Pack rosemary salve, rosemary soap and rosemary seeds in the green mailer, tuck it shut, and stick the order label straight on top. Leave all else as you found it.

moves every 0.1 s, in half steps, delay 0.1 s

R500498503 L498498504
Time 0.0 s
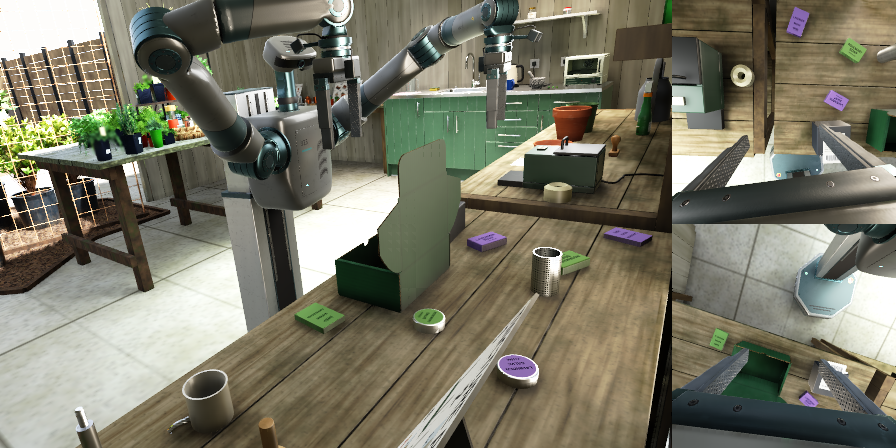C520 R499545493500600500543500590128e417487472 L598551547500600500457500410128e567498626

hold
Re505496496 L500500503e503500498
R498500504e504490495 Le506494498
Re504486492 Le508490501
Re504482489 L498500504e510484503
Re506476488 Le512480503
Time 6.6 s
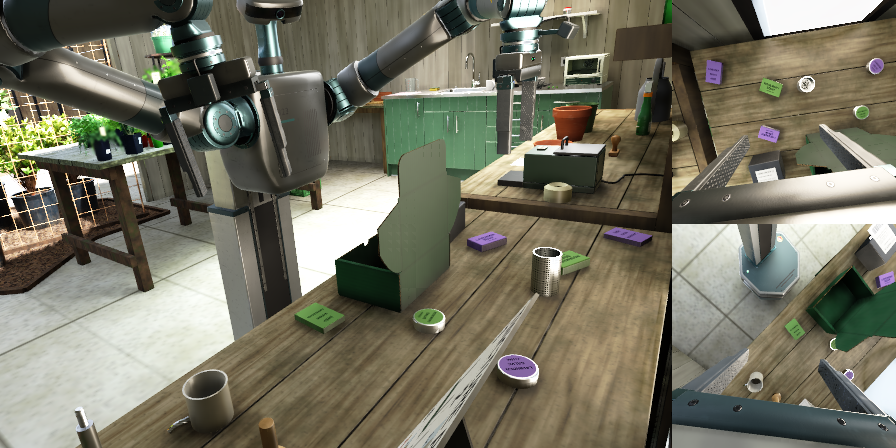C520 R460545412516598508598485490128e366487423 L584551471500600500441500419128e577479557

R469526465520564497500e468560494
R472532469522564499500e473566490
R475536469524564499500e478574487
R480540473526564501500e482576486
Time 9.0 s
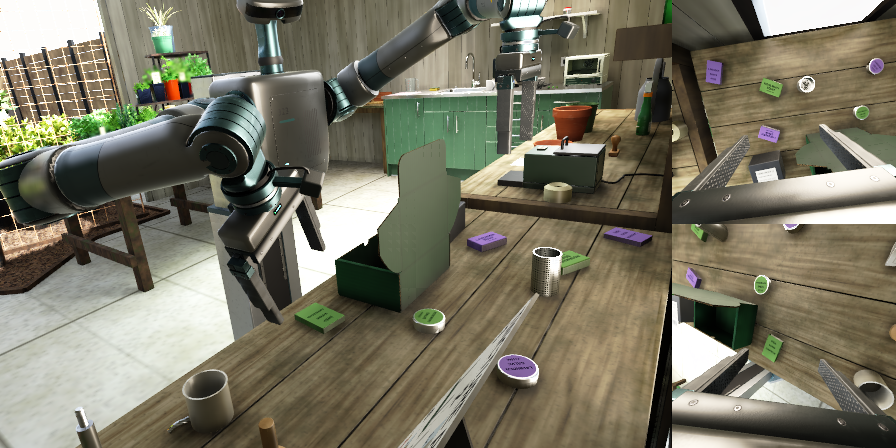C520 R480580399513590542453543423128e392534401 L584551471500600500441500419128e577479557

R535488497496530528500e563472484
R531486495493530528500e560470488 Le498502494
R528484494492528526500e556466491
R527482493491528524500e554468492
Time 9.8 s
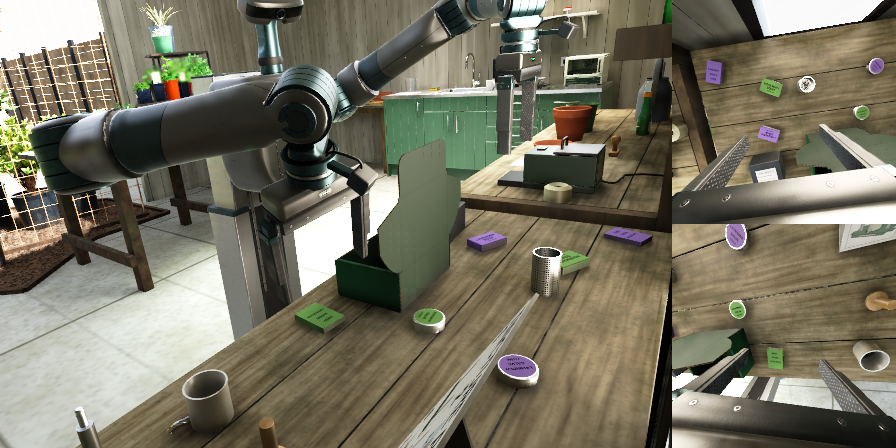C520 R490576395497594533420517443128e410523397 L584551471500600500441500419128e576479557

R511478492488520514500e534472499
R508480491490518513500e530476500
R507482492491516512500e524476502
R505484494492514509500e521478502
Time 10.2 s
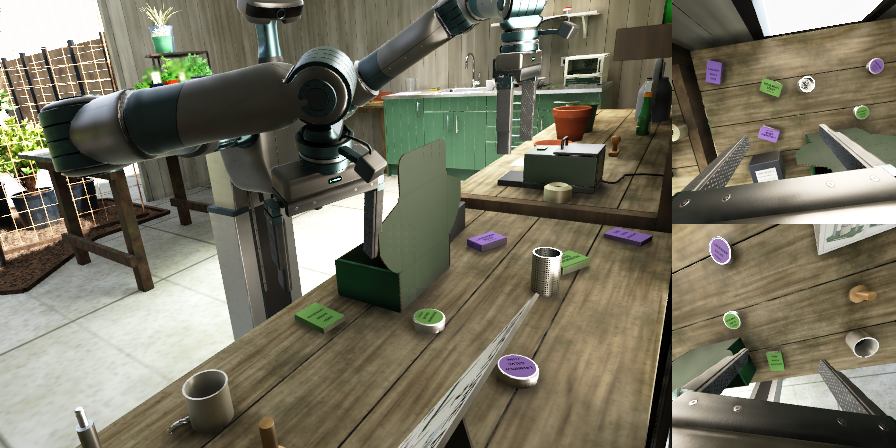C520 R493573393492596527412505454128e416517397 L584551471500600500441500419128e576479557

R505486496493510508500
R503488498494508505500
R502492499495506504500
R500494500
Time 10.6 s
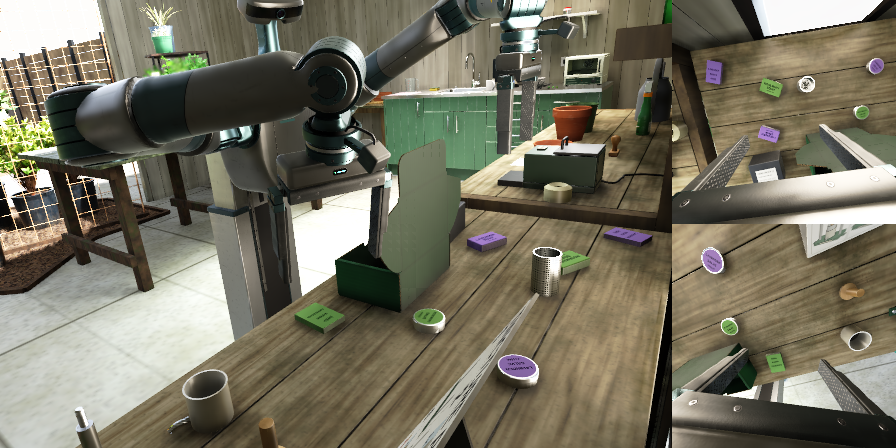C520 R493571392490596524409501458128e418515397 L584551471500600500441500419128e576479557

hold
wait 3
R499496506
R499494506
R499494506
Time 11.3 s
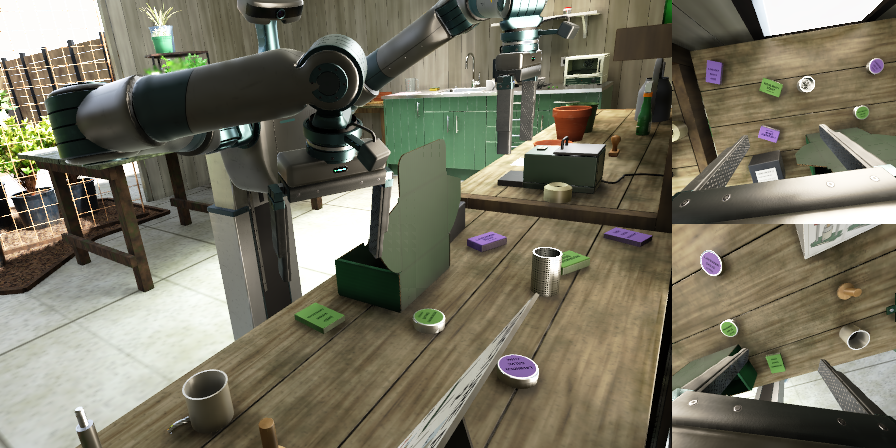C520 R493571392489597524409500459128e418514397 L584551471500600500441500419128e576479557

R499496506
hold
hold
R524516519500500500493
R549536536500500500482
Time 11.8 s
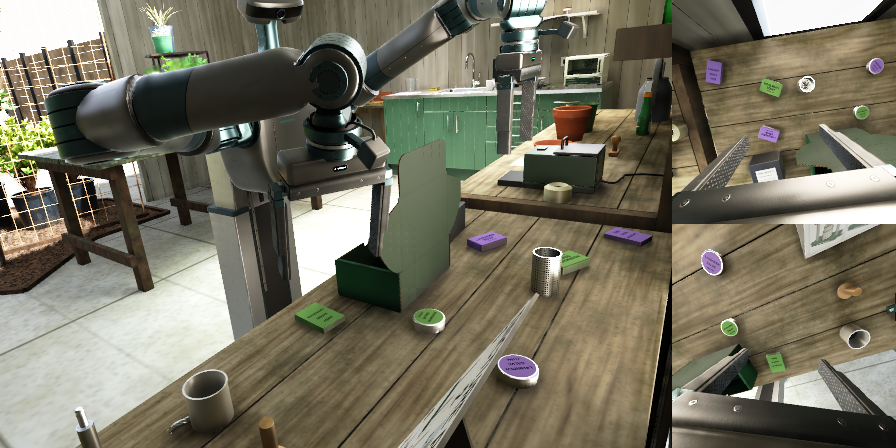C520 R494570392489597524409500459128e418514397 L584551471500600500441500419128e576479557

R578554552
R592560561500500500490e586512501
R603562566
R606560569500500500490
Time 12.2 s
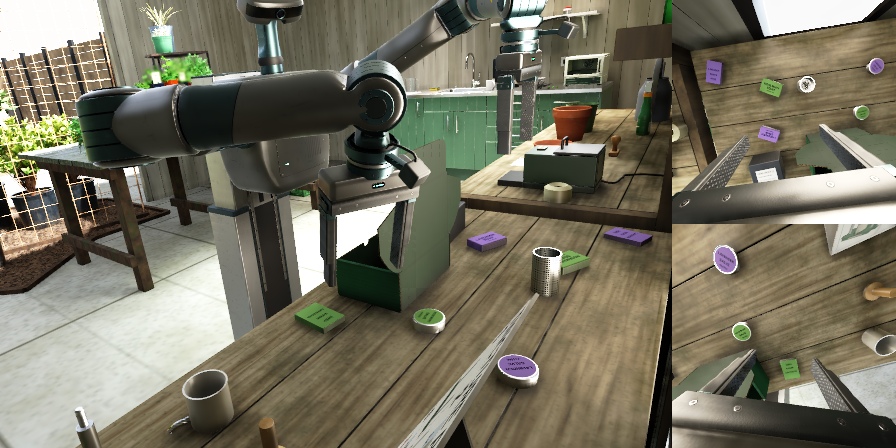C520 R507580401489597524409500459100e428516397 L585551471500600500441500419128e576479557

R600562571
R592564571499500498494
R576560566
R558550554
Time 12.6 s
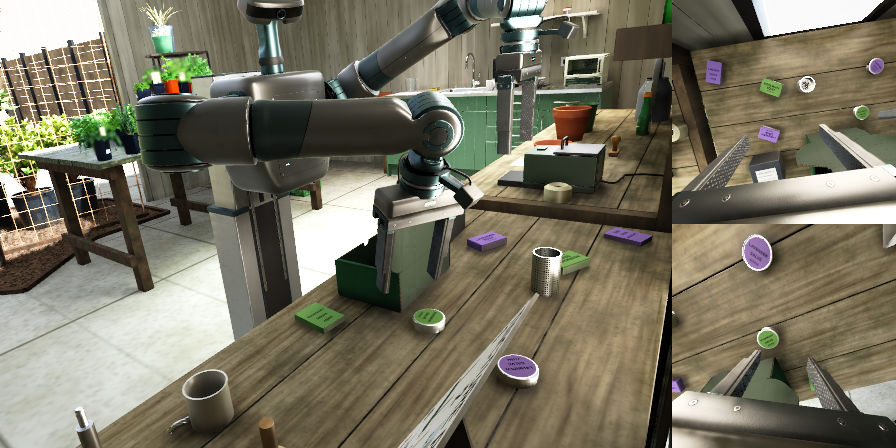C520 R526593414488596524409499459084e448521400 L584551471500600500441500419128e576479557

R533532535
R515514517
hold
hold
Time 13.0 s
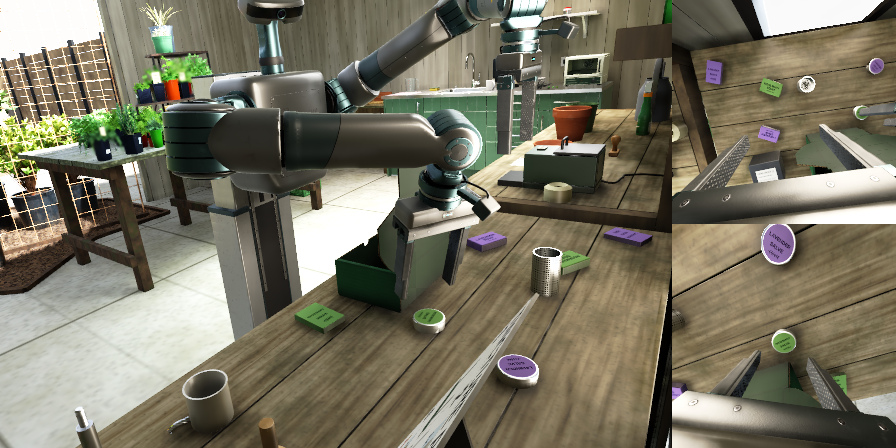C520 R530597418489597523409500459084e452523401 L584551471500600500441500419128e576479557

R506524501
R511548502
R513566500
R511564502
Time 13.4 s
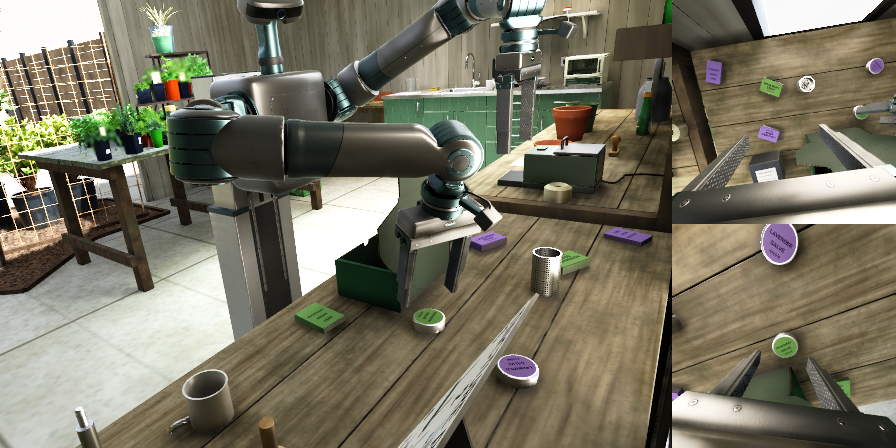C520 R531602417489597524409500459084e453525401 L584551472500600500441500419128e576479557

R506556501
R503546500
R500528503e512512503
R500512503
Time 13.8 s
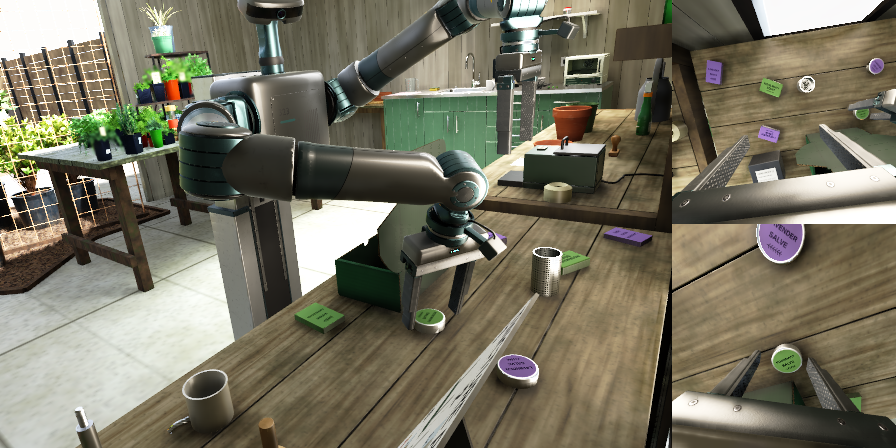C520 R532612417489597524409500459084e456531401 L584551471500600500441500419128e576479557

hold
R500498503
hold
R500498503500500500460
R500498503500500500460
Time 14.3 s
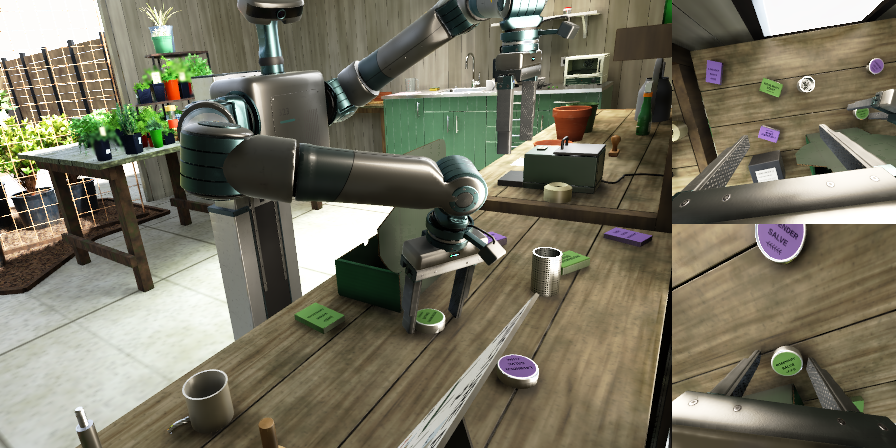C520 R532613417489597524409500459084e456531401 L584551471500600500441500419128e576479557

R500498503500500500460
R500496503500500500460
R498496501500500500490 L501500504500498500496
R487486492500504500490 L508514501500490497500
R470476480500508500490 L518530497498480494491
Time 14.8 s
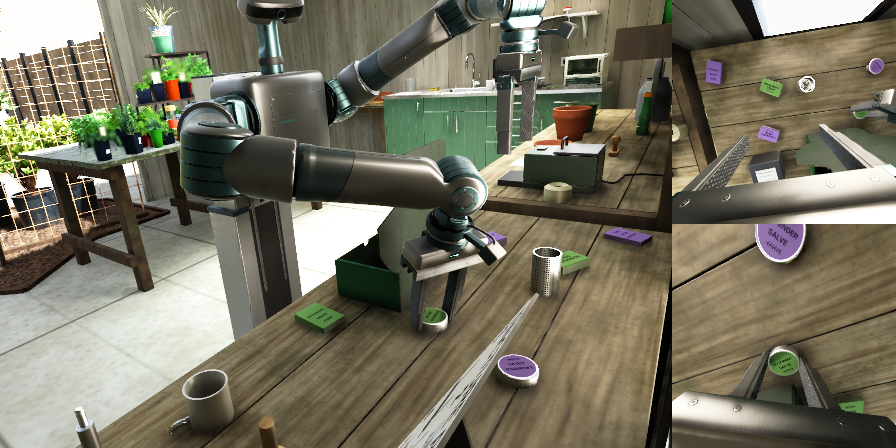C520 R532613417489597524409500459055e456531401 L584551471500600500442500419127e576479557

R443466460500520500500 L525546494498468491500
R422460445500530500500 L531554492497462490494
R405456446500538500500 L534560492499458488500
R396452460500540500500 L536562491499456488494
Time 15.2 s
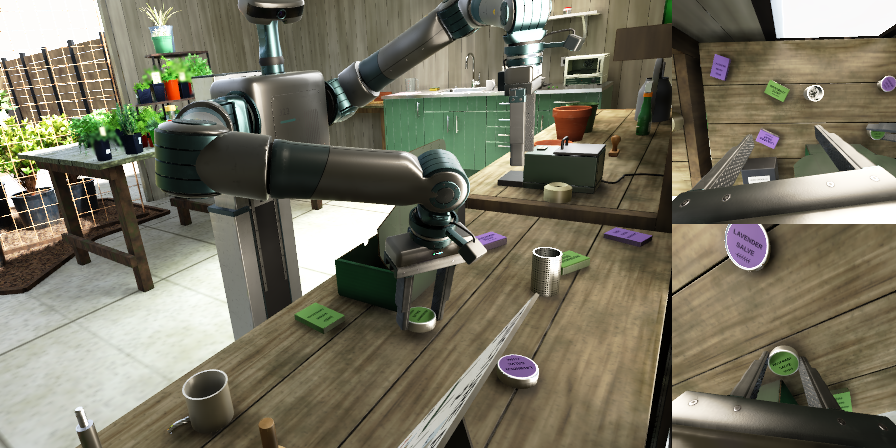C520 R525608411492597525405500468055e446528399 L589558470504600500455502410112e577481555

R391448491500540500500 L537562493499456488500
R391444521501542502500 L538562494499456488495
R395442550501542502500e378480503 L537562493499458488500
R402444570501542502500e383482510 L538562494498458487494
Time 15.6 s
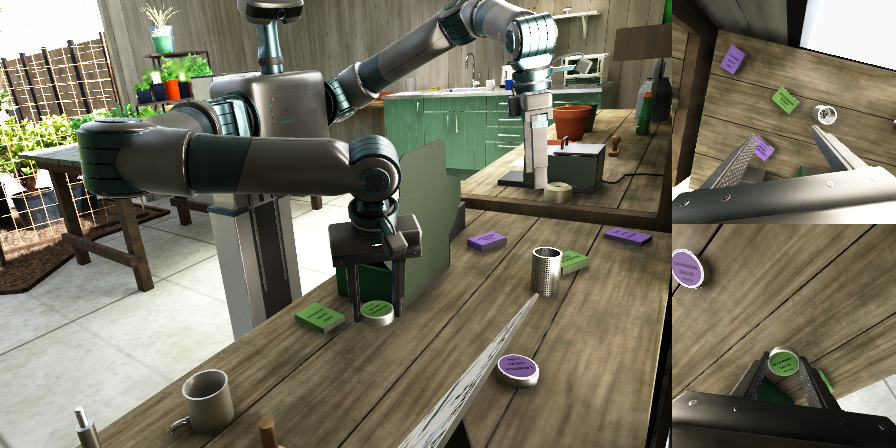C520 R506600407499597525400501493055e422525396 L595569468510599502481504402101e577485551

R416446585501542502500e398482513 L537562493498458487500
R430450597501542502500 L535564494498456487494
R460456604504540502500 L537562493497456490500
R491466606504538502500 L537562493497458490494e500560460
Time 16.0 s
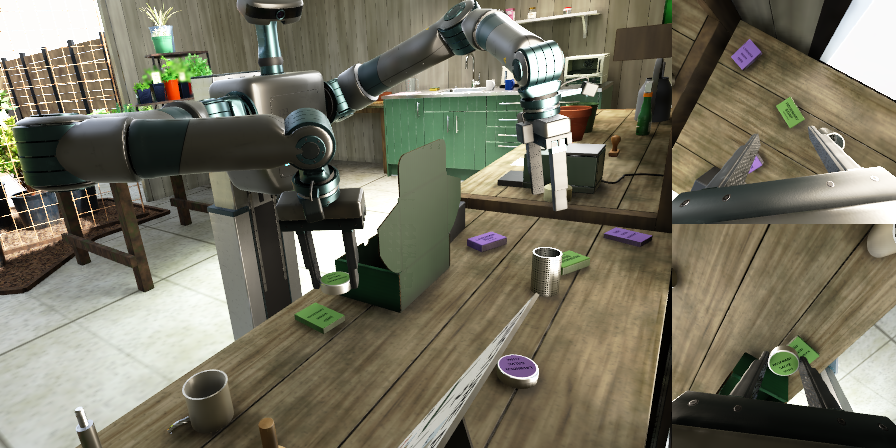C520 R491591420506597524402501519055e402522399 L601580467517598505507504400089e576491545

R533478605503536500500 L537562493499458488500e500568463
R567488600501538502500 L535562494499460488497e503576468
R590496595501540502500 L529552496499464488500e499566468
R595500589502540499500 L523540498498472491500
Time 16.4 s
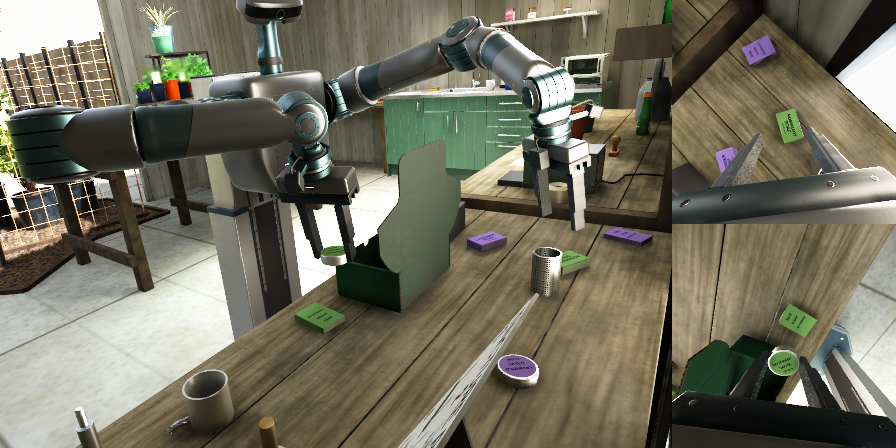C520 R494587437511597523409500541055e405519398 L608591465521597509533502405080e576501539

R586502576502530499500 L512522499498484494500
R566502558500518497500
R540500537
hold
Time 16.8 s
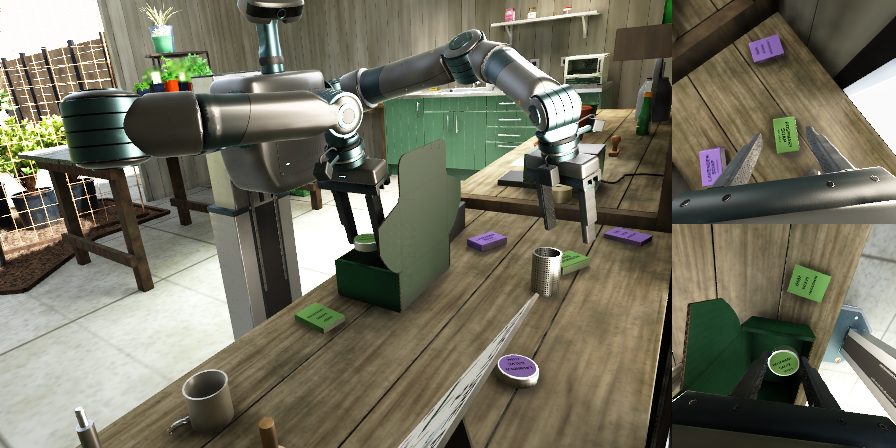C520 R509587450514597521418499558055e424516397 L611597464523597512544500410080e576507536

hold
hold
hold
hold
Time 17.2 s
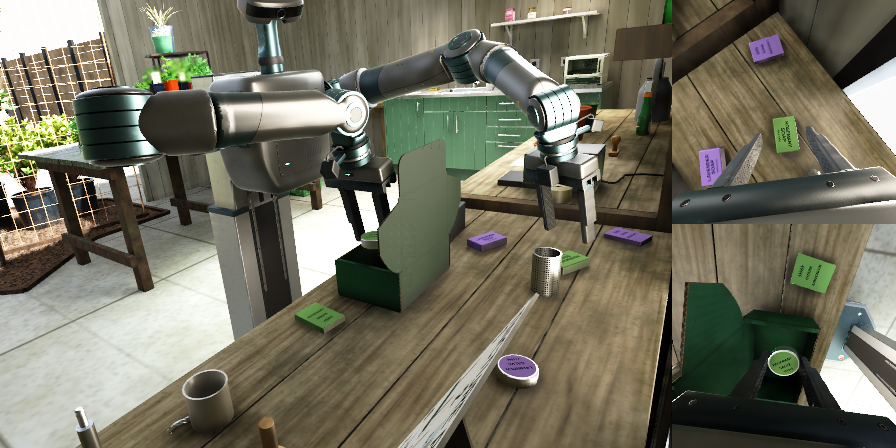C520 R511588452515597521419500558055e427516397 L611597464523597511544500410080e576507536

hold
L500496507
L499496508
hold
hold
